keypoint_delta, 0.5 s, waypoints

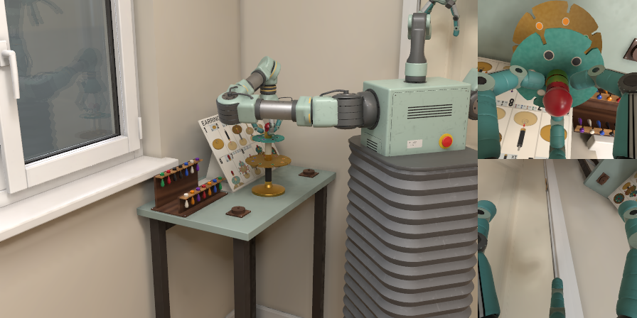R 647 114 1976, -10 91 41, -84 -30 46, 142, tips 0 -82 147, 71 41 147, -71 41 147. L 100 503 2061, 0 100 0, 19 0 -98, 33, tips 0 24 132, 21 -12 132, -21 -12 133. Base. Camera 729, 0 28 96, 100 2 0

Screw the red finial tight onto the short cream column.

R500500499 L501499500512501508488501490t500499500i499500500m500500500 B500500500
